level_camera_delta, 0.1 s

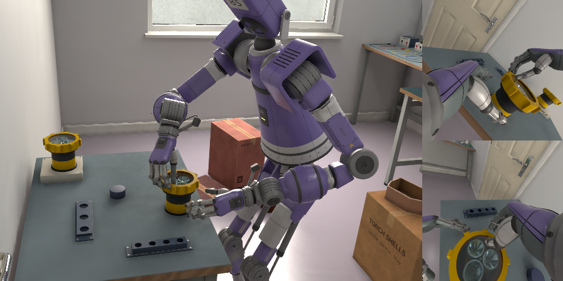R -87 673 1207, 19 98 -10, -43 0 -90, 21, tips 15 27 125, 21 64 125, 4 64 125, -12 64 121. L 3 732 1218, -83 28 48, 50 0 87, 96, tips 15 12 123, 21 -104 125, 4 -107 125, -12 -107 122. Base. Camera 794, 2 40 92, 100 -6 0

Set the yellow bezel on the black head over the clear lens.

R500486500500498500499t500502500i499500500m500500500r500500500 L500500500500500500499t500500500i500498499m500500500
